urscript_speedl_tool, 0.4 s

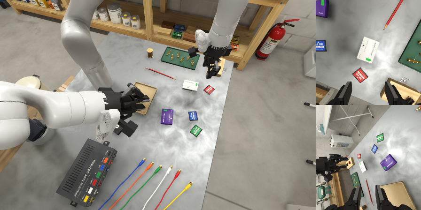R -66 424 232, 60 68 43, -52 74 -43, 26. L 192 522 444, 0 100 0, -7 -1 100, 58. Camera 647, -3 88 47, 100 3 0

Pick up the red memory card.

speedl(in_tool([-0.043, -0.035, 0.108, 0.40, 0.08, 0.14]), a=5) # right
rq_move(177) # right
speedl(in_tool([-0.039, -0.032, 0.094, 0.00, -0.01, 1.29]), a=5) # left
rq_move(81) # left
